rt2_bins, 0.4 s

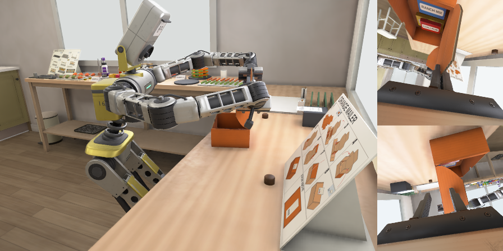R 550 -165 170, 1 86 -50, -100 2 2, 45. L 568 71 211, -6 -86 -50, 100 -6 -2, 3. Base. Camera 443 -1181 466, -12 94 -33, 99 12 -4

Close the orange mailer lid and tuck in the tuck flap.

0 131 166 128 129 128 134 157 128 128 128 128 128 128 255 128 128 128
